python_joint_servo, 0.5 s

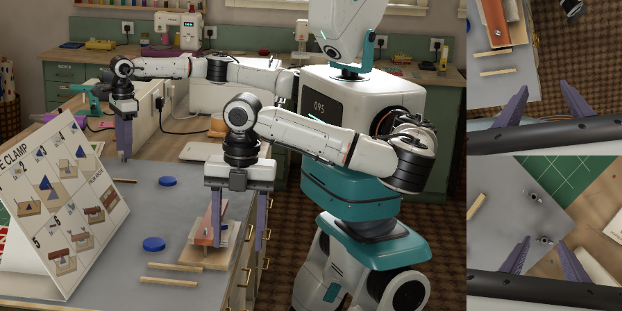R joints 94 59 -91 60 -89 93 -5, 528 -508 70, 0 0 -100, 11 -99 0, 58. L joints 103 54 -87 90 -82 103 -82, 489 320 158, 0 0 -100, -87 49 0, 69. Torso joints 356. Base. Camera 923 1342 732, -36 -87 -34, -93 37 3
right.servo_j([1.636, 1.024, -1.580, 1.047, -1.560, 1.628, -0.082])
right.gripper.move(0.058)
left.servo_j([1.797, 0.937, -1.521, 1.567, -1.439, 1.803, -1.435])
left.gripper.move(0.069)
torso.move(0.356)
base.move(0.000, 0.000, 0.000)

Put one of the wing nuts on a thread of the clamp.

right.servo_j([1.602, 1.024, -1.583, 1.047, -1.560, 1.591, -0.085])
right.gripper.move(0.033)
left.servo_j([1.797, 0.936, -1.521, 1.566, -1.439, 1.803, -1.435])
